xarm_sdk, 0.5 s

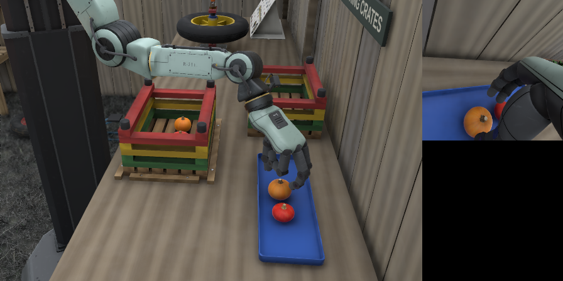R 619 415 925, -1 0 -100, 96 27 -1, 65, tips 19 14 149, 31 98 150, 9 98 150, -13 48 80. Base. Camera 1262 -60 1483, -78 35 -52, 41 91 0
arm.set_servo_cartesian([618.6, 414.6, 924.9, -179.7, -0.2, 106.0])
arm.set_gripper_position(480)
arm.move_thumb(19.2, 14.1, 148.8)
arm.move_index(31.2, 98.3, 150.2)
arm.move_middle(8.6, 98.0, 149.8)
arm.move_ring(-13.4, 48.3, 79.9)
base.move(0.0, 0.0, 0.0)

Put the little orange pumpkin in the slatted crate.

arm.set_servo_cartesian([618.3, 413.0, 882.8, -179.7, -0.2, 105.9])
arm.move_thumb(19.3, 14.2, 148.8)
arm.move_index(31.2, 97.8, 150.2)
arm.move_middle(8.5, 98.2, 149.8)
arm.move_ring(-13.3, 48.3, 79.9)
